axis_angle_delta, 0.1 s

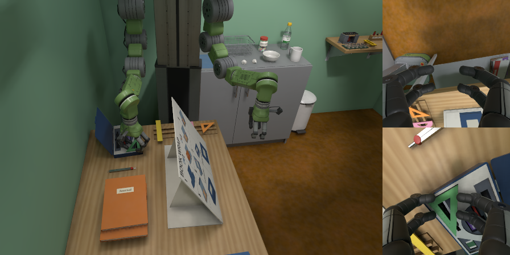R 512 -154 877, 0 0 -100, -26 -97 1, 34, tips 19 -25 130, 18 25 130, -18 25 130, -18 -27 131. L 451 388 942, 0 -1 -100, 100 0 0, 42, tips 18 29 131, 18 -29 131, -18 -29 131, -18 29 130. Base. Camera 1378 120 1703, -78 -2 -63, -4 100 2

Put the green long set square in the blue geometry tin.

right position: 0.0 0.0 -0.1; rotation: -0.07 0.12 -0.99 0.5; gripper: 2.0; thumb: 0.0 0.3 -0.1; index: 0.0 -0.7 -0.3; middle: 0.0 -0.8 -0.3; ring: 0.0 1.0 -0.4
left position: 0.0 0.0 0.0; gripper: 4.3; thumb: 0.0 0.0 0.0; index: 0.0 0.0 0.0; middle: 0.0 0.0 0.0; ring: 0.0 0.0 0.1
base: 0.0 0.0 0.0
